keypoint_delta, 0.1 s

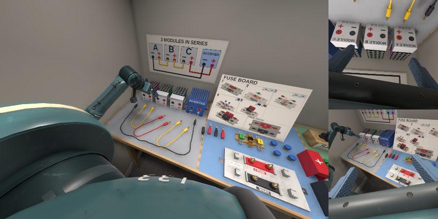R 404 86 -64, -26 40 88, 96 2 28, 110. L -95 364 543, 23 77 59, -88 -10 47, 110. Base. Head 34 43. Camera 566, 0 68 73, 100 0 0

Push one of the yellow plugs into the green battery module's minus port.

R500500500 L485506494491527472498509481 B500500500
